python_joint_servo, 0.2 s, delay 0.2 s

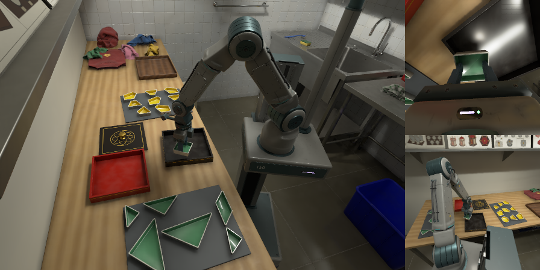R joints 65 34 -26 123 30 29 -13, 82 -411 83, -1 1 -100, -98 18 1, 46. Torso joints 602. Base. Camera 839 -302 802, -77 -2 -64, -8 99 6
arm.servo_j([1.128, 0.595, -0.459, 2.155, 0.521, 0.506, -0.231])
arm.gripper.move(0.046)
torso.move(0.602)
base.move(0.000, 0.000, 0.000)

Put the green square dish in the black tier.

arm.servo_j([1.363, 0.633, -0.504, 2.102, 0.581, 0.545, -0.277])
arm.gripper.move(0.051)
